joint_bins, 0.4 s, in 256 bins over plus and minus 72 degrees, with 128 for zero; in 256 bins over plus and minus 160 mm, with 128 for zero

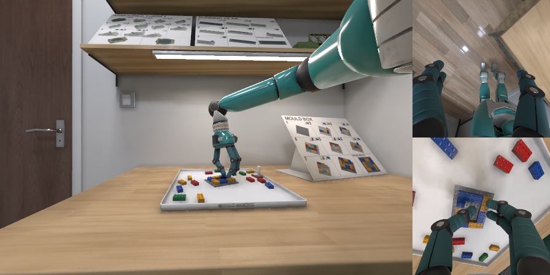R joints 105 99 -89 94 106 -87 -160, 445 -467 40, -19 1 -98, -98 4 19, 17, tips 0 -17 145, 12 17 146, -12 17 146. L joints 138 69 -85 103 -63 95 -26, 470 156 219, 0 0 -100, 0 -100 0, 126, tips 0 75 145, 12 -74 147, -12 -74 147. Torso joints 385. Base. Head -46 0. Camera 158 -65 162, 70 -72 0, -72 -70 0

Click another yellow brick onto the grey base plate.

125 123 127 131 118 129 136 11 128 130 127 128 127 128 128 126 128 128 127 128 127 128 128 128 255 128 128 128 128 128 128 128 128 128 128 128 128 128 128 128
